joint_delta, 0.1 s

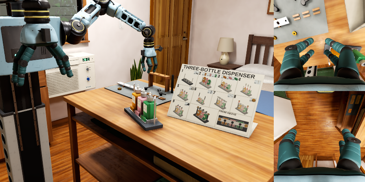R joints 114 21 -101 64 -69 98 133, 555 -125 383, 0 0 -100, 0 100 0, 112, tips 19 -66 131, 19 66 131, -19 66 131, -19 -66 131. L joints 38 132 -75 102 -65 58 -46, 183 644 217, -1 7 -100, 97 -24 -3, 28, tips 18 22 131, 19 -22 131, -19 -23 131, -19 22 131. Torso joints 797. Base. Camera 1196 -376 548, -70 64 -31, 67 74 1

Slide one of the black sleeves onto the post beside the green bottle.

R500500500500500500500500 L500424448312526493486499t500500500i500500500m500500500r500500500 B500500500
